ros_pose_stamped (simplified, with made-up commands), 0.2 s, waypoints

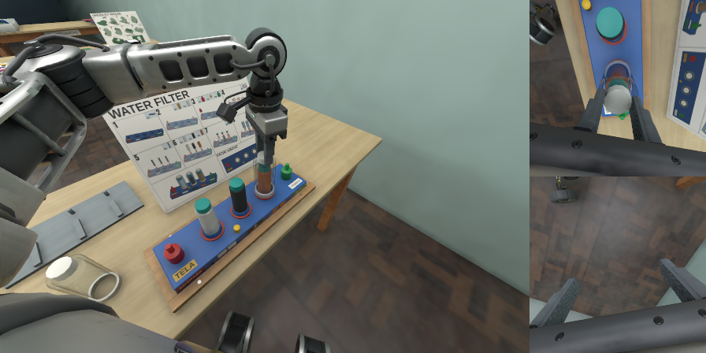R 329 -431 229, 1 0 -100, 100 9 1, 110. L 456 111 182, 0 0 -100, 78 63 0, 34. Base. Head 15 46. Camera 118 21 465, 67 18 -72, 26 -97 0
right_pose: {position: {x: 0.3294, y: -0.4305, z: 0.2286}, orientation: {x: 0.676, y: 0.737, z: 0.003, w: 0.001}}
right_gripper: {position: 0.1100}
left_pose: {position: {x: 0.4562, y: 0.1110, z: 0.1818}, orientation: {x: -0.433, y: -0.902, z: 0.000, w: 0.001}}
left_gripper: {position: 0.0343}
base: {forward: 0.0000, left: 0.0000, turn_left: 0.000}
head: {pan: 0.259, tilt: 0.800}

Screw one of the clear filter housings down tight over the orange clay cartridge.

right_pose: {position: {x: 0.3294, y: -0.4308, z: 0.2285}, orientation: {x: 0.674, y: 0.739, z: 0.001, w: 0.002}}
left_pose: {position: {x: 0.4565, y: 0.1104, z: 0.1824}, orientation: {x: -0.431, y: -0.902, z: -0.002, w: 0.001}}
left_gripper: {position: 0.0463}
base: {forward: -0.0005, left: -0.0001, turn_left: 0.000}
head: {pan: 0.244, tilt: 0.789}
